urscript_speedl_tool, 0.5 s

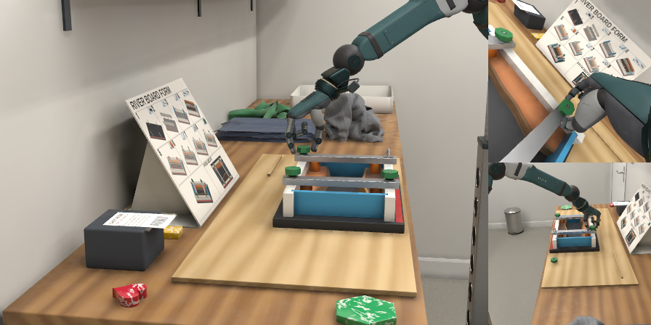R 140 350 1643, 1 99 -11, -100 0 -9, 22, tips 6 22 123, 19 73 126, 7 45 63. Base. Camera 462, 0 23 97, 100 1 0

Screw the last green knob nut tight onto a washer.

speedl(in_tool([0.000, -0.012, -0.049, 0.00, 0.00, 0.00]), a=5)
rq_move(184)
set_thumb([0.008, 0.004, 0.002])
set_index([-0.004, -0.005, 0.000])
set_middle([0.000, -0.002, 0.012])
set_base([0.000, 0.000, 0.000])
